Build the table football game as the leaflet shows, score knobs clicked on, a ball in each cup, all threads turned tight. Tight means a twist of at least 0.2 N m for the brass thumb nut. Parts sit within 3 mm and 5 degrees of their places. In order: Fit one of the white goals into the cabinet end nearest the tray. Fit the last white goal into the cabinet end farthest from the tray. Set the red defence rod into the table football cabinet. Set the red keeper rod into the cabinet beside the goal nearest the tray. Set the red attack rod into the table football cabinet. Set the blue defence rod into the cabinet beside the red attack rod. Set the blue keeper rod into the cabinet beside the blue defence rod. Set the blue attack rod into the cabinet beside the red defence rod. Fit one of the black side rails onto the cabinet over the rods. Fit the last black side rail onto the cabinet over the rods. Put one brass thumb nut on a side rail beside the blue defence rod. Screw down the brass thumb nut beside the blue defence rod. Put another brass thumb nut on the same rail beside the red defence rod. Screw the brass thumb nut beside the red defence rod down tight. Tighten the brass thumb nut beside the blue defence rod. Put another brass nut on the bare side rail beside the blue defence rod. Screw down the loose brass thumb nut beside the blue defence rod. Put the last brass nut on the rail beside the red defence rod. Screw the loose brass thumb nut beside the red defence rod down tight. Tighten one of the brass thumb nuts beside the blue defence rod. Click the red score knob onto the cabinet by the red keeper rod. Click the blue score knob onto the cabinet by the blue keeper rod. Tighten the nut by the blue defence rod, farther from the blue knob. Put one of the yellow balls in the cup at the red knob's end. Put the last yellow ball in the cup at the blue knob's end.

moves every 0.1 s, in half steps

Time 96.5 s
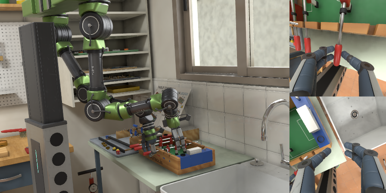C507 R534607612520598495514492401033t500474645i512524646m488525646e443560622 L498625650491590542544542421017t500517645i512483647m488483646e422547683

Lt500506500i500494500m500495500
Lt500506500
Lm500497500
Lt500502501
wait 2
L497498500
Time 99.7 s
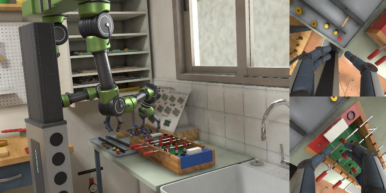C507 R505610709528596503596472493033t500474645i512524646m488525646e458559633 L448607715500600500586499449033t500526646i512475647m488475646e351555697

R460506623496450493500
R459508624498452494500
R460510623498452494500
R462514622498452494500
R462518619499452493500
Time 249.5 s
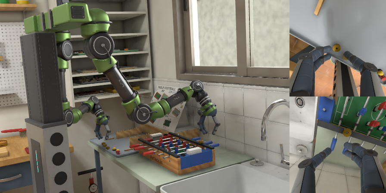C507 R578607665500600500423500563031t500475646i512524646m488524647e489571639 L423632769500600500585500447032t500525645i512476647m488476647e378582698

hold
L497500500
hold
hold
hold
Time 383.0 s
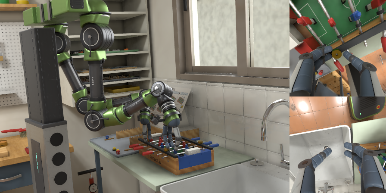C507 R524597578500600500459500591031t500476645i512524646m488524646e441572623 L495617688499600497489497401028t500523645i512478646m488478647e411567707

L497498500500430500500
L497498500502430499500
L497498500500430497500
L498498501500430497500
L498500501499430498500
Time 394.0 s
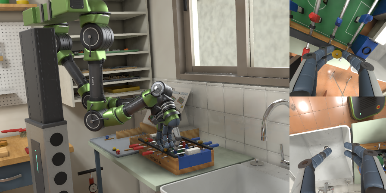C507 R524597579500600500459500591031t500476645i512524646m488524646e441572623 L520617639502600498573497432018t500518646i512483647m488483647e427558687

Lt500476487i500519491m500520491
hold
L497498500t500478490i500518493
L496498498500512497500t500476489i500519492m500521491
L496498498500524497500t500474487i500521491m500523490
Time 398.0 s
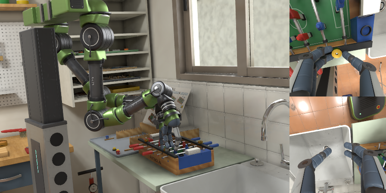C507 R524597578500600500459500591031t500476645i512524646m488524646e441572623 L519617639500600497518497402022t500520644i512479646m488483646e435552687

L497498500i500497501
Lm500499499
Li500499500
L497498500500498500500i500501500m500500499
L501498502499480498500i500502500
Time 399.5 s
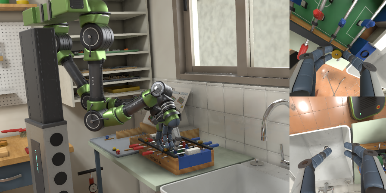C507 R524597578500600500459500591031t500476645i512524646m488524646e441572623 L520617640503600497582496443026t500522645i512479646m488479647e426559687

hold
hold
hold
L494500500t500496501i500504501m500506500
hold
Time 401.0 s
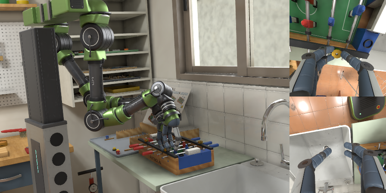C507 R524597578500600500459500591031t500476645i512524646m488524646e441572623 L520617639501600497553497415014t500515644i512483646m488486646e429557687

L498498501499542498500
L498498501499544498500
L498498501499544498500t500476488i500521491m500517493
L500498503500544500500
L500498503500542500500t500477489m500515494
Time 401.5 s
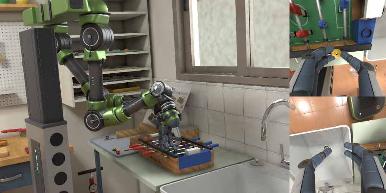C507 R524597578500600500459500591031t500476645i512524646m488524646e441572622 L519617639501600497524497403013t500515644i512483646m488488645e433554687

L501498502500540500500
L501498502499530498500m500513494
L503498503
Lt500479489i500521492m500511495
hold
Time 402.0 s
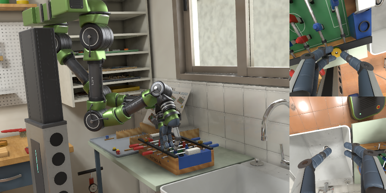C507 R524597578500600500459500591031t500476645i512524646m488524646e441572623 L519617639500600497508497400012t500514644i512481646m488490645e436552687

Lt500480490m500509496
hold
hold
L498500501500500500500
Li500522491
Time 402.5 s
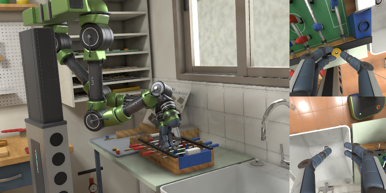C507 R524597578500600500459500591031t500476645i512524646m488524646e441572623 L519617639500600497507497400012t500514644i512481646m488490645e436552687

hold
hold
Lt500480490i500524490
L497498500500500500500
hold
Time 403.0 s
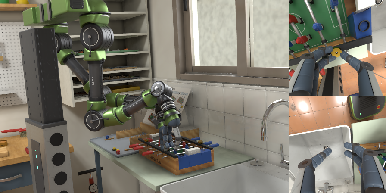C507 R524597578500600500459500591031t500476645i512524646m488524646e441572623 L518617639500600497507497400011t500514644i512481646m488490645e436552687

hold
hold
L497498500500500500500
hold
hold
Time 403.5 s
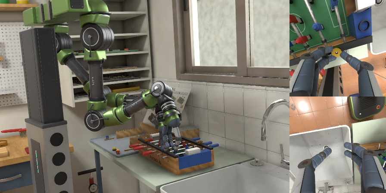C507 R524597579500600500459500591031t500476645i512524646m488524646e441572623 L518617639500600497507497400011t500514644i512481646m488490645e436552687

Lt500480491i500525489m500508497
Lt500485494i500520493m500506498
L501498502t500495498i500507498m500502499
L505498503499498498500t500501500i500499500m500499500
L507498505t500502500i500498500m500498500
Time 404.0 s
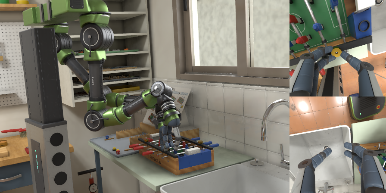C507 R524597578500600500459500591031t500476645i512524646m488524646e441572623 L519617639500600497507497400015t500516644i512480646m488489646e436551687

L505498503499498498500t500503500i500497500m500497500
Lt500503499i500496500m500496499
Lt500506500i500494500m500489500
Lt500506501i500494501m500488501
Li500499500m500488501
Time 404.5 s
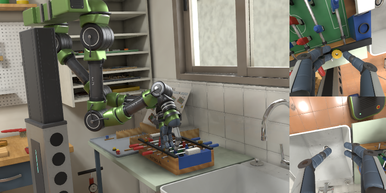C507 R524597579500600500459500591031t500476645i512524646m488524646e441572622 L520617639501600497508497400030t500523644i512474646m488478646e437551687

Li500502500m500495501
L496496501t500501501i500503500m500498501
L496484501m500501501
L494470502500498500500i500502500m500502500
L486462515500492500500t500496499i500502499m500503499
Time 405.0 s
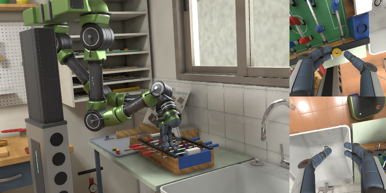C507 R524597578500600500459500591031t500476645i512524646m488524646e441572623 L520614639501600497508497400031t500524646i512477646m488476647e436552687

L469462532500486500500t500499500i500501500m500502500
L446472557500476500500t500496499i500502500m500503500
L427482578501466502500t500501501i500500501m500501501
L415494591501460502500t500501500
L410502598501456502500
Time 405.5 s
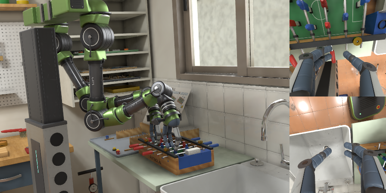C507 R524597579500600500459500591031t500476645i512524646m488524646e441572623 L507610653501600497530497405028t500523645i512477647m488478647e421562695

L408510599501456502500t500501500
L410512598501456502500
L410514598503456500500
L410516598503456500500
L408518599503454500500
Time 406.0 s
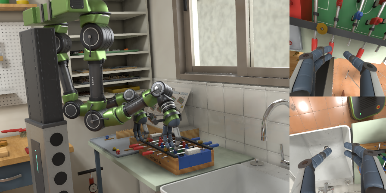C507 R524597578500600500459500591031t500476645i512524646m488524646e441572623 L488613675502600498559498420029t500523645i512477647m488478647e395571704

L410520598501454502500
L410522598501456502500
L410522598501456502500
L410526598501456502500
L412528597501456502500
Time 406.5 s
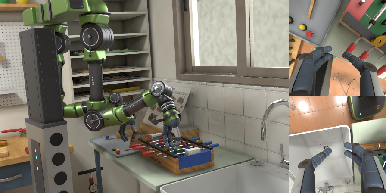C507 R524597579500600500459500591031t500476645i512524646m488524646e441572622 L469618696501600498583498444029t500523645i512477647m488478647e370571707

L413534595501458502500
L416540590503460500500
L427548578504464502500
L441552563504472502500
L463548540501482502500
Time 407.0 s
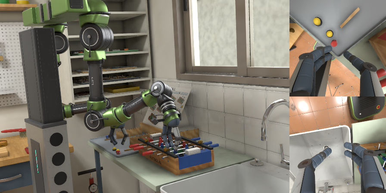C507 R524597579500600500459500591031t500476645i512524646m488524646e441572622 L453627713500600500595499468029t500523645i512477647m488478647e353568701

L480538523
L494522508
L497512503
hold
hold
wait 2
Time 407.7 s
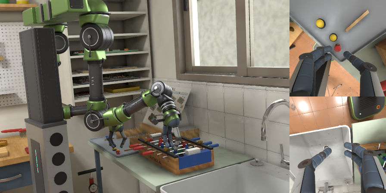C507 R524597579500600500459500591031t500476645i512524646m488524646e441572622 L452631715500600500595500470029t500523645i512477647m488478647e351567699

hold
hold
L500500500500498500500
L502500499
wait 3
L500516500
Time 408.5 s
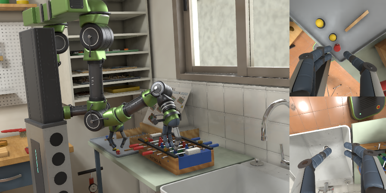C507 R524597579500600500459500591031t500476645i512524646m488524646e441572622 L452631715500600500596500471029t500523645i512477647m488478647e352567699

L500532500
L500542500
L500538500
L500526500
hold
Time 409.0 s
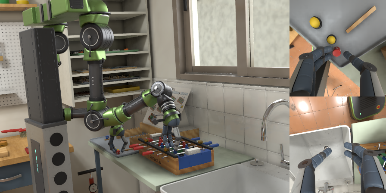C507 R524597579500600500459500591031t500476645i512524646m488524646e441572622 L452639715500600500596500471029t500523645i512477647m488478647e353568700

hold
Lt500496500i500505500m500505500
Lt500488500i500512500m500512500
Lt500493498i500506498m500507498
Lt500498500i500503499m500504499
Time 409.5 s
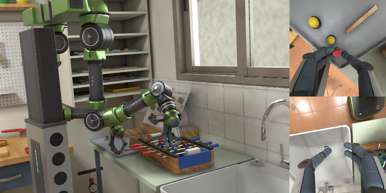C507 R524597579500600500459500591031t500476645i512524646m488524646e441572622 L452639715500600500596500471014t500516645i512484647m488485647e353568700

Lt500495498i500504498m500505498
Lt500483494i500513496m500514496
Lt500473486i500522491m500522491
Lt500470483i500524489m500525488
hold
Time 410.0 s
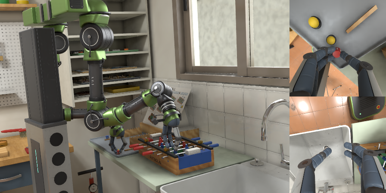C507 R524597579500600500459500591031t500476645i512524646m488524646e441572622 L452639715500600500596500471009t500513644i512486646m488486647e353568700

Lt500473485i500524489
hold
hold
L498484501
L500464500500502500500
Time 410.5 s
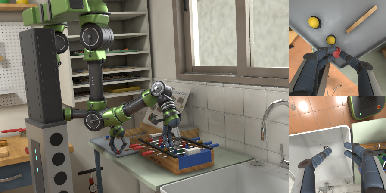C507 R524597579500600500459500591031t500476645i512524646m488524646e441572622 L452639715500600500596500471009t500513644i512486646m488486647e353568700

L512436498500508500500
L526414496501516502500
L554404493503530503500
L579408491501542504500
L605422487501554507500
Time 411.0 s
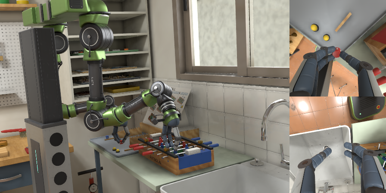C507 R524596578500600500459500591031t500476645i512524646m488524646e441572622 L460622714499600501590501457009t500513644i512486646m488486647e361570702

L619438485501564507500
L626454484502568506500
L626464484502568506500
L613478485502562506500t500474485m500526487
L593490486503552503500
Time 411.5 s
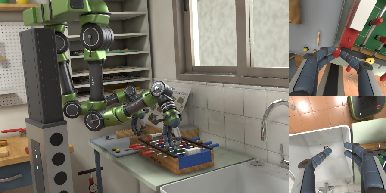C507 R524597579500600500459500591031t500476645i512524646m488524646e441572622 L486612711495600504560507420009t500513644i512486646m488487647e395571709

L560506491501534502500
L530516495500518500500
hold
L500508500
hold
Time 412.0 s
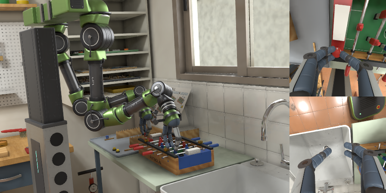C507 R524597578500600500459500591031t500476645i512524646m488524646e441572623 L495614710495600506546508412009t500513644i512486646m488487646e405569710

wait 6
L496498501
hold
L496498501
hold
hold
L497500500
L496504501
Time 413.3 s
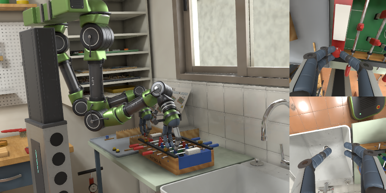C507 R524597579500600500459500591031t500476645i512524646m488524646e441572623 L495614710495600506546507412009t500513644i512486646m488487646e405569710

L496506501
L496506501
L497506500
L498506501
L498508501t500474486i500524488m500526486
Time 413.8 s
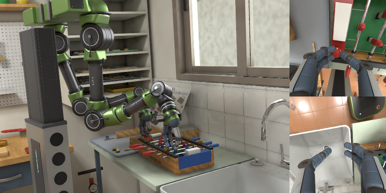C507 R524597579500600500459500591031t500476645i512524646m488524646e441572623 L494616710495600506546507412009t500513643i512486646m488487646e404569710

L497510500
L497498500
hold
hold
hold
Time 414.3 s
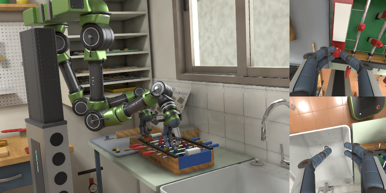C507 R524597579500600500459500591031t500476645i512524646m488524646e441572622 L495616710495600506546507412009t500513644i512486646m488487646e404569710

hold
hold
L498494501
L498490501498500501500
L498488501
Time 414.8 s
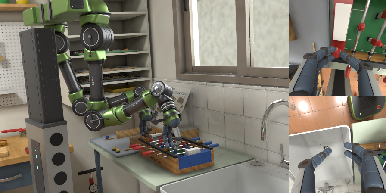C507 R524597579500600500459500591031t500476645i512524646m488524646e441572623 L495615710495600505546507412009t500513644i512486646m488487646e404569710

hold
hold
hold
hold
hold
